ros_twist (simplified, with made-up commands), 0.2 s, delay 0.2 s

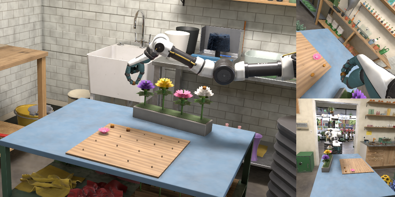R 651 -550 1125, 3 -2 -100, 89 -45 4, 8, tips 15 35 124, 24 58 125, 7 59 125, -10 42 57, -22 42 51. Base. Camera 1245 1324 1702, -32 -89 -32, -95 32 6

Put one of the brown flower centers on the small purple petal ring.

twist: {linear: {x: -0.178, y: -0.165, z: -0.034}, angular: {x: -0.01, y: 0.01, z: 0.11}}
gripper: {position: 0.000}
thumb: {thumb_x: 0.000, thumb_y: 0.000, thumb_z: 0.000}
index: {index_x: 0.000, index_y: 0.000, index_z: 0.000}
middle: {middle_x: 0.000, middle_y: 0.000, middle_z: 0.000}
ring: {ring_x: 0.000, ring_y: 0.000, ring_z: 0.000}
little: {little_x: 0.000, little_y: 0.000, little_z: 0.000}
cmd_vel: {linear: {x: 0.000, y: 0.000}, angular: {z: 0.00}}
